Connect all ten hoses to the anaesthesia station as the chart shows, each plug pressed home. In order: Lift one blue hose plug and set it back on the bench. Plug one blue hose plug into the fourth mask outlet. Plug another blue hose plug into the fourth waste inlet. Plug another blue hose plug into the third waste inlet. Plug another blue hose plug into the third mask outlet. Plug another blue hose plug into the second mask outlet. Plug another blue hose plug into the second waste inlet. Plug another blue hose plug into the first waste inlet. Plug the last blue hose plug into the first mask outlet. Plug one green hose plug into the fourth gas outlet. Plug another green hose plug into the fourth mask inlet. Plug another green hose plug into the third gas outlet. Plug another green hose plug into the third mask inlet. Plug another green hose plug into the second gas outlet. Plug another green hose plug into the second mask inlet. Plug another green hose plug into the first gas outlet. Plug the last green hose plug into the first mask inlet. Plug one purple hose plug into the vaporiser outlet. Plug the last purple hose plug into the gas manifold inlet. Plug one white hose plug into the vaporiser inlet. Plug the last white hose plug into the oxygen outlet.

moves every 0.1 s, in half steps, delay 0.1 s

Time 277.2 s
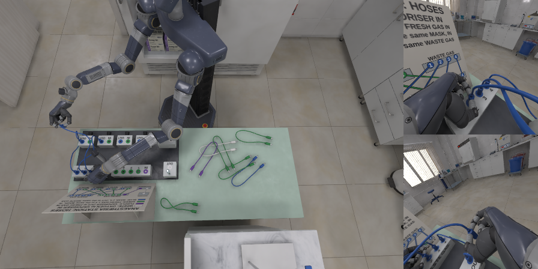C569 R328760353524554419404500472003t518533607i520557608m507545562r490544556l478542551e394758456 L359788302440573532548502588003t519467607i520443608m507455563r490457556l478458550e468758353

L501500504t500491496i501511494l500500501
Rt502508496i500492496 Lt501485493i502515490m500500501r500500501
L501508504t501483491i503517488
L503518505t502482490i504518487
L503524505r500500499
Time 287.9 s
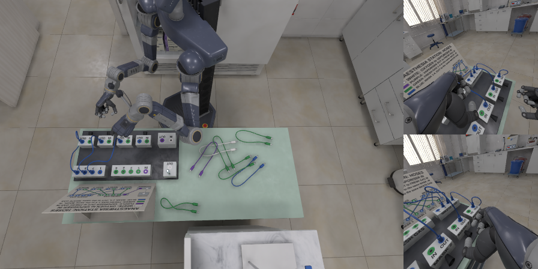C569 R377771378524571434406499466016t517525607i517569608m507544574r490540566l478539559e423781475 L406738348468592524559500581011t517471606i518434608m506457575r490460566l479461560e493750343

R460466582496502499500 L456502549482490471500e428398463
R460466582 L461508546482490471500e420400480
R458466581498502499500 L464514545482492471500e420410492
R461466580496502499500 L465520541482492471500e418420506
R461466580497502497500 L469526536482490471500e418432519
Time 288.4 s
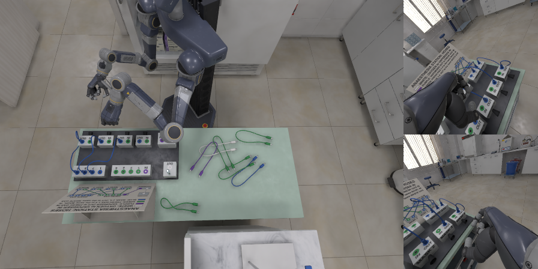C569 R366762400523569431405499468016t517525607i517569608m507544574r490540566l478539559e422782480 L396741360493600505552500585011t517471606i518434608m506457575r490460566l479461560e471725336

R460466582 L472532533482490471500e424440525
R460468582498502499500 L476540528484492472500e429448531
R461468580496502499500 L479546525485492470500e432452539
R461466580 L482552522485490470500e432458545
R460466582498502499500 L485556520487490470500e435468550
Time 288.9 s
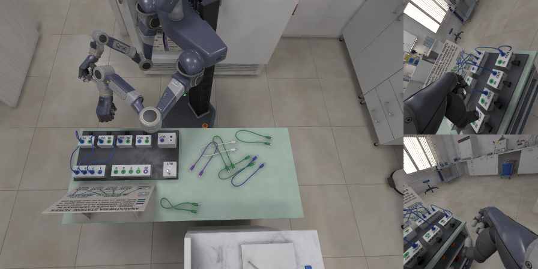C569 R354752422523566429405500470016t517525607i517569608m507544574r490540566l478539559e415781481 L390752367523597489544500590011t517471606i518434608m506457575r490460566l479461560e450708344

R461466580496502499500 L485560518487492468500e435480556
R461466580497502497500 L485562518487492468500e434488565
R466470571 L486552516490492473500e443492563
R477478551 L492536512492494480500e457494553
R488486530500500500500 L496520505495498490500e477498530
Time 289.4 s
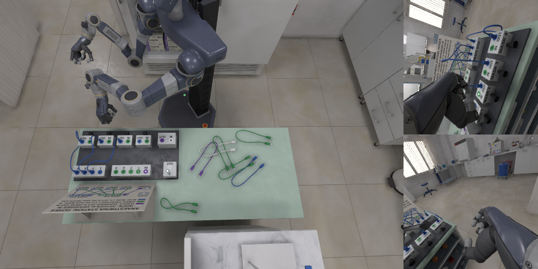C569 R344744443522564427404500471016t517525607i517569608m507544574r490540566l478539559e402776482 L386768371550585481536500593011t517471606i518434608m506457575r490460566l479461560e433703360

L501508503499500497500e489502513
hold
R503498499
hold
hold
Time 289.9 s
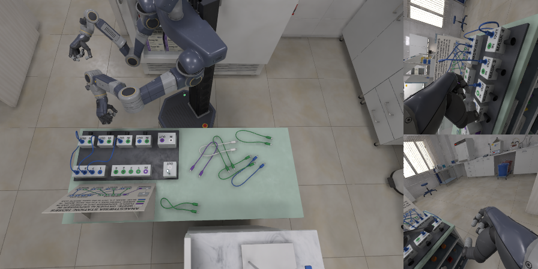C569 R343743446522565427404500471016t517525607i517569608m507544574r490540566l478539559e399774482 L386770372552583480535500594011t517471606i518434608m506457575r490460566l479461560e430702364

hold
R503498497 L503500497
hold
hold
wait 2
B497503507
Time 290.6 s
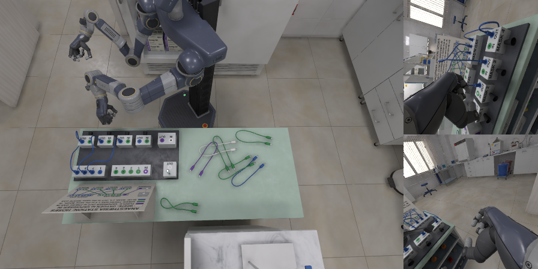C569 R343743445522564427404500471016t517525607i517569608m507544574r490540566l478539559e399774482 L386770371552583480535500594011t517471606i518434608m506457575r490460566l479461560e430702364

B492508521
B486514535
B481519547
L508498497 B476522557
B473525565
